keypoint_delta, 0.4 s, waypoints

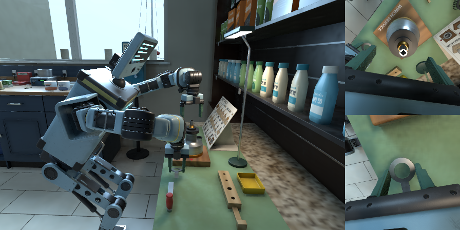R 24 523 865, 0 100 1, 100 0 -4, 53. L 106 310 1048, -1 100 0, 85 0 53, 110. Base. Camera 559, 0 28 96, 100 -1 0

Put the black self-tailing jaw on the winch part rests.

R499513501510499500491499501 L501524503499499500503500495 B499500500
